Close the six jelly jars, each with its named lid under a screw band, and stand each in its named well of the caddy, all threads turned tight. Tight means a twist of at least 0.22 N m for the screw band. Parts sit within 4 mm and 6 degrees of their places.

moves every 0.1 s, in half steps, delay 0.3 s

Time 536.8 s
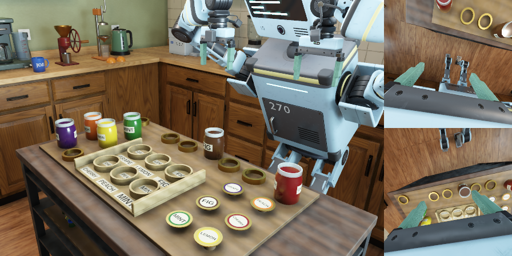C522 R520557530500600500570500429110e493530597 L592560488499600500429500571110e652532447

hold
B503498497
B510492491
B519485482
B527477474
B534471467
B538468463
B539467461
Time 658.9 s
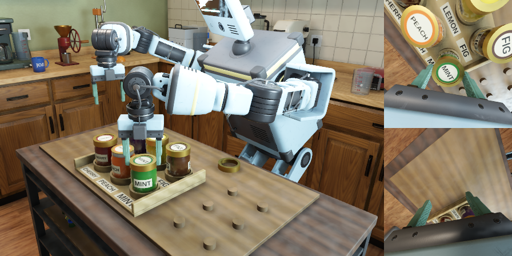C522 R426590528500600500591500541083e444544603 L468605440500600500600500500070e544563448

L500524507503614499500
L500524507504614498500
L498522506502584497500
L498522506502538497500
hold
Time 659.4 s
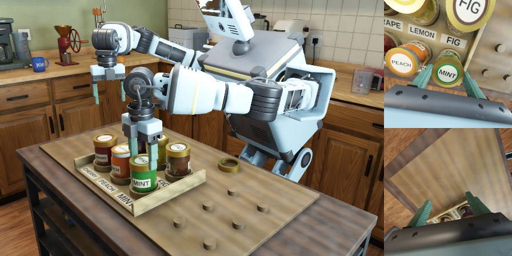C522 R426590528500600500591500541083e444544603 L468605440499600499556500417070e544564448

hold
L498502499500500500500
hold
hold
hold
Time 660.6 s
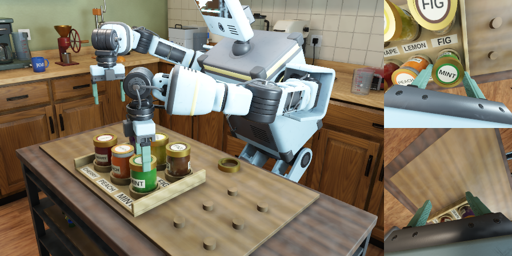C522 R426590528500600500591500541083e444544603 L468605440500600499535499406070e544564448

hold
hold
L499488502503506499500
L500470507503506499504
L515452514500490500500
L532442524500472500500
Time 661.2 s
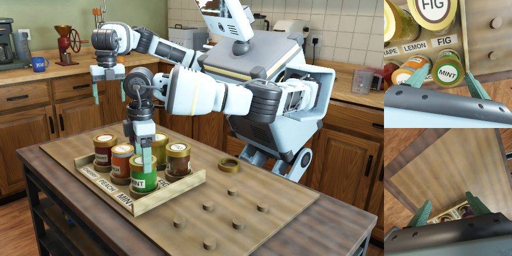C522 R426590528500600500591500541083e444544603 L468605440500600499534499406086e544563448

L556454534500456500500e551480469
L576480548500446500500e574474460
L590496556501438498500e581480460
L598502562501432498500e581490464
L602500567501428498500e583494468
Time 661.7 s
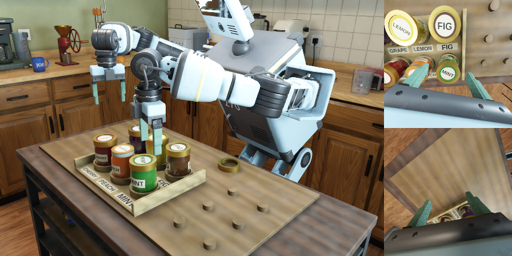C522 R426590528500600500591500541083e444544603 L477593447499600500555500416090e555557443

L605500566501428498500e579494475
L605504566501428498500e571492482
L602514567501428498500
L594536561501428498500
L582564554501428498500
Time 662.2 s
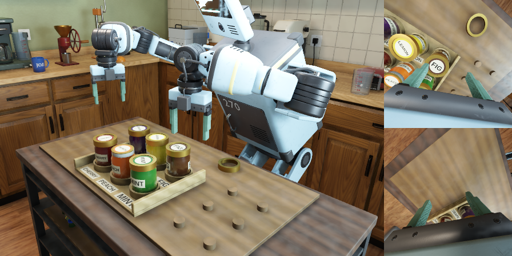C522 R426590528500600500591500541083e444544603 L507593466499600499596500473090e576555435

L567584544503428499500
L554588535503428499500
L537576524501436498500
L520560513501450498500
L507538504501470498500
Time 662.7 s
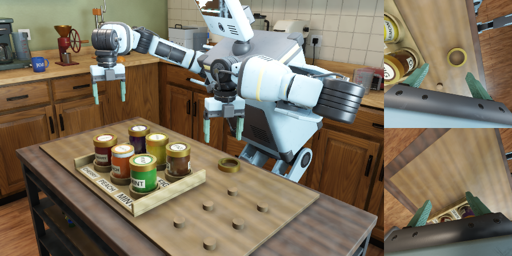C522 R426590528500600500591500541083e444544603 L527608479499600500594501534090e589561432

L502516501
L500504500500498500500
hold
hold
hold
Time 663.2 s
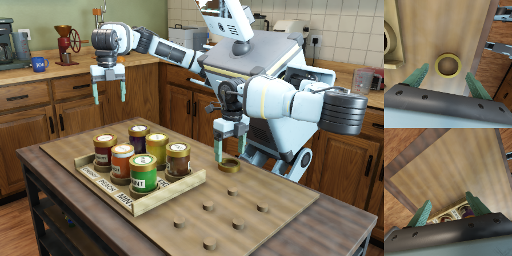C522 R426590528500600500591500541083e444544603 L531620481500600500578500562090e589565431

L499520502
L498540503
L499542502
L500534500
L500518500
hold
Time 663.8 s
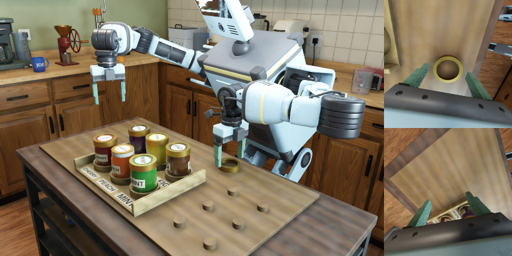C522 R426590528500600500591500541083e444544603 L530626481500600500578500562090e588568431

hold
L500500500
hold
hold
L500500500500500500470
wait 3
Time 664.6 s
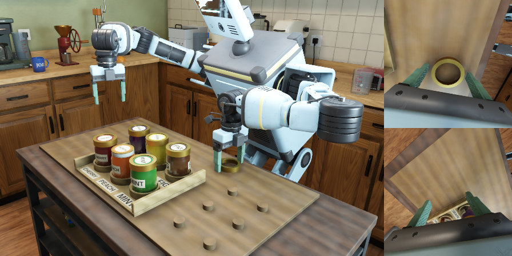C522 R426590528500600500591500541083e444544603 L531629481500600500578500562089e588569431

hold
hold
L498488499500484500500
L492468497500454500500e496476502
L482444495500426500500
L469426492500406500500
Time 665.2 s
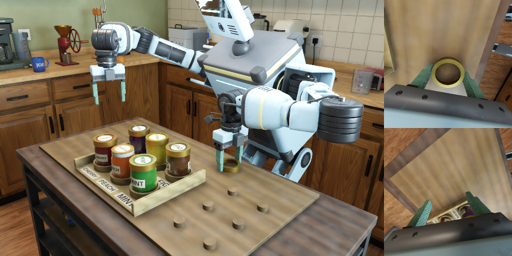C522 R426590528500600500591500541083e444544603 L530628481500600500575500566071e588569431

L458416487498396499500e475452510
L449414483498392499500e470444514
L435420482500390500500e463448516
L424432477500390500500e450454522
L414448475500390500500e444462523
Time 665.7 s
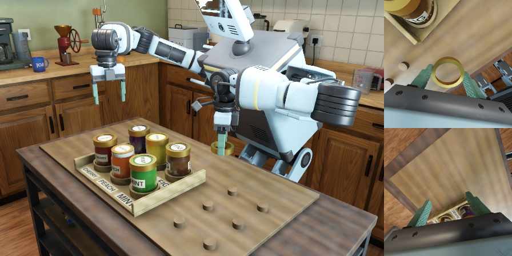C522 R426590528500600500591500541083e444544603 L521608478500600500497500600071e583557433

L404466471498390499500e438470526
L398480469497392501500e430476531
L397490468497392501500e430482533
L397496468499390502500e427486538
L397500468499392502500e424492543
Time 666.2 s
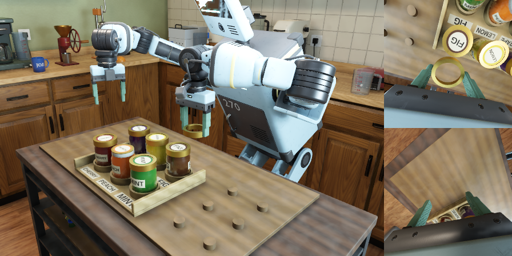C522 R426590528500600500591500541083e444544603 L497594471501600500412501548070e567547440

L398502469497394501500e419498550
L402502472497398501500e420502557
L408502473497402501500
L421502475497404501500
L433502478497408501500
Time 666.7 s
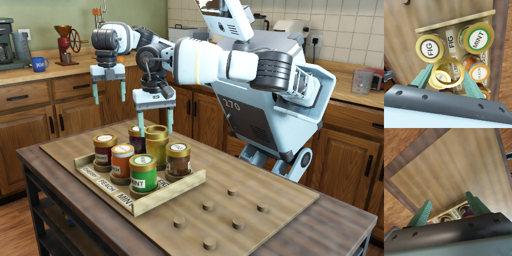C522 R426590528500600500591500541083e444544603 L469593463501600501414501450070e545545454

L446502484497418501500
L460502488497428501500
L477502492497456501500
hold
L499502497500498500500
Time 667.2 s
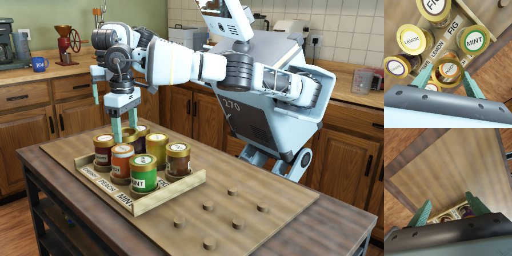C522 R426590528500600500591500541083e444544603 L452593458500600500478500402070e527551471

hold
hold
hold
hold
L500516500
L499532502
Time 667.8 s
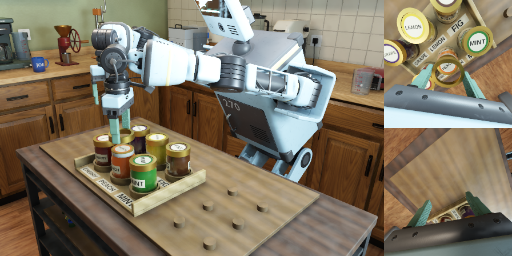C522 R426590528500600500591500541083e444544603 L451593457500600500485500401070e525552473

L499538502
L500538500e506508487
L500534500e507504490
L500524500
L500514500
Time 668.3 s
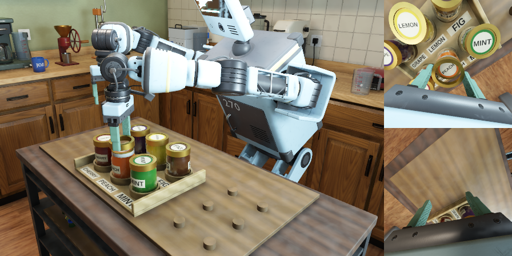C522 R426590528500600500591500541083e444544603 L451602457500600500485500401070e526554470

hold
hold
hold
hold
L500506500500550500500
L499508502502600501500
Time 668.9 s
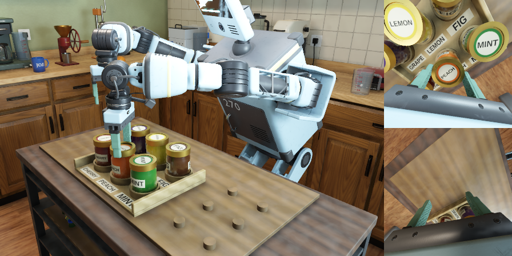C522 R426590528500600500591500541083e444544603 L451604458500600500485500401070e527555469

L500508500503616499500
L499508502501616498500e499506502
L499508502501618498500e502504501
L500508500501618498500e498508499
L500508500503618499500e497508498
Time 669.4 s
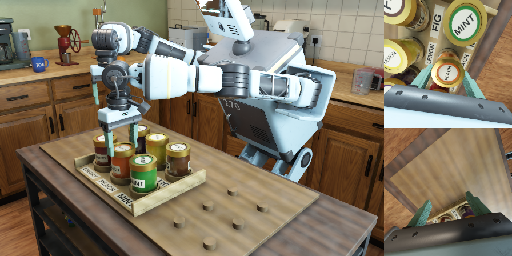C522 R426590528500600500591500541083e444544603 L451604458500600499418499443070e527556468

L500508500501618498500e498508499
L500508500501620498500e500508500
L500508500501620498500e501510498
L500508500501618498500e500508500
L500508500501618498500e497508501
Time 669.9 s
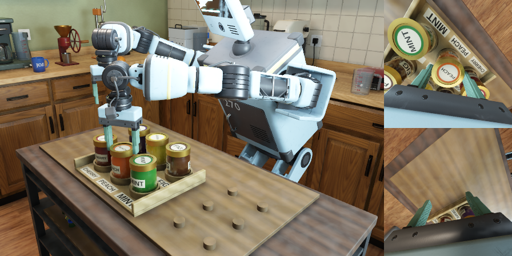C522 R426590528500600500591500541083e444544603 L451604458499600500418500557070e527557467

L500508500501618498500e499508502
L500508500500618500500e499506497
L500508500500620500500
L500508500501620498500
L500508500501618498500
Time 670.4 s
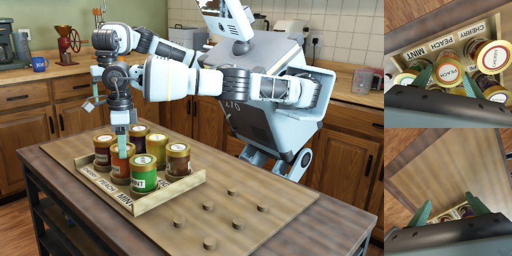C522 R426590528500600500591500541083e444544603 L451605458499600500504500600070e528558467

L500508500500618500500e498504499
L500508500500620500500e498502499
L498508499500620500500e497504501
L498508499500618500500e498506499
L497508501500618500500e500508500
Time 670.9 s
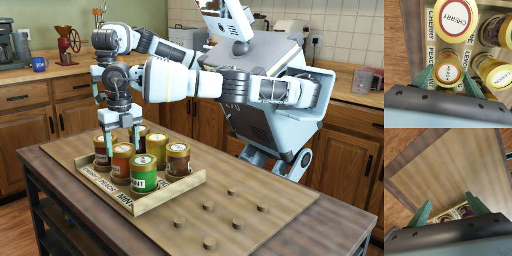C522 R426590528500600500591500541083e444544603 L451605457500600500591500541070e527559467

L497508501500618500500e497508501
L497508501500618500500e498508499
L499508502502620501500e501506496
L499508502502610501500e501504496
L499508502500570500500e499504497
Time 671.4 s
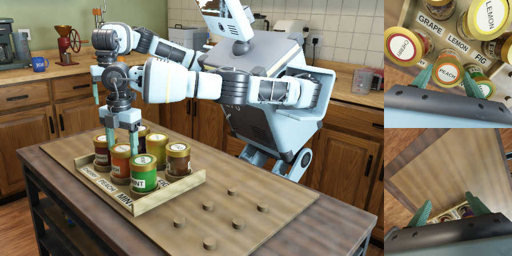C522 R426590528500600500591500541083e444544603 L451605457500600500577500436070e527560467

L499508502500526500511e499504497
hold
hold
hold
L500498500500492500500
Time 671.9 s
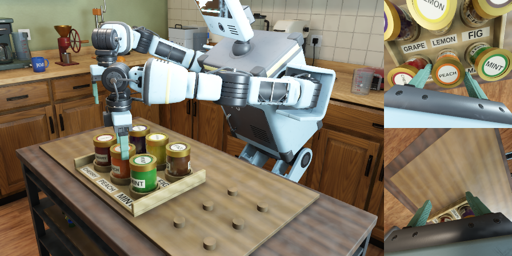C522 R426590528500600500591500541083e444544603 L451606458500600499533499406081e527561467

L500496500500452500500
L500496500500410500500
Re500500500 L501496498500390500500e501494503
L500496500500388500500
L500494500500388500500
